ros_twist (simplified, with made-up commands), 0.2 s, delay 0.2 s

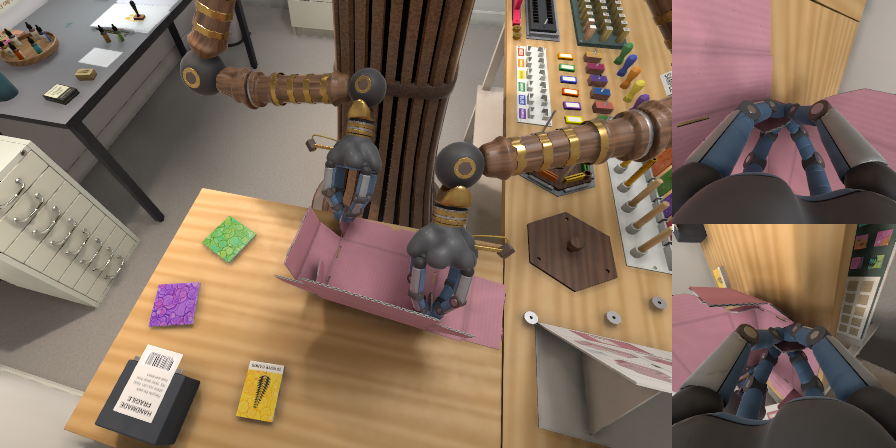R 442 -22 59, 74 -2 -67, -42 76 -49, 2, tips 0 -10 178, 10 0 178, -1 11 178, -11 1 177. L 625 198 61, 69 4 -72, 47 74 49, 1, tips 0 10 178, 10 1 177, 0 -11 177, -12 0 177. Base. Camera 863 107 728, -50 -18 -85, -26 97 -5

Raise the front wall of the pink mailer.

right_twist: {linear: {x: 0.049, y: 0.005, z: 0.018}, angular: {x: -0.04, y: 0.73, z: 0.04}}
right_gripper: {position: 0.000}
right_thumb: {thumb_x: 0.000, thumb_y: -0.001, thumb_z: 0.007}
right_index: {index_x: 0.000, index_y: 0.000, index_z: 0.000}
right_middle: {middle_x: 0.000, middle_y: 0.000, middle_z: 0.000}
right_ring: {ring_x: 0.000, ring_y: 0.000, ring_z: 0.000}
left_twist: {linear: {x: 0.000, y: 0.000, z: 0.000}, angular: {x: 0.00, y: 0.00, z: 0.00}}
left_gripper: {position: 0.000}
left_thumb: {thumb_x: 0.000, thumb_y: 0.000, thumb_z: -0.005}
left_index: {index_x: 0.000, index_y: 0.000, index_z: 0.000}
left_middle: {middle_x: 0.000, middle_y: 0.000, middle_z: 0.000}
left_ring: {ring_x: 0.000, ring_y: 0.000, ring_z: 0.000}
cmd_vel: {linear: {x: 0.000, y: 0.000}, angular: {z: 0.00}}
